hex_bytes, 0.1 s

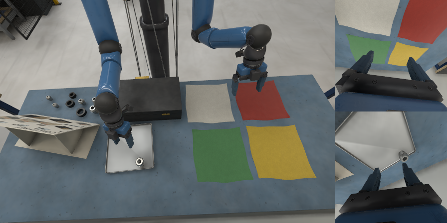R -216 645 184, 3 94 -34, 95 -13 -27, 61. L 323 560 388, 14 94 -31, 99 -11 10, 94. Base. Camera 788, -3 89 46, 100 4 0

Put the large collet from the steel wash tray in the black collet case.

7AE8918897FC7F770A59F800800800800800800000800800800
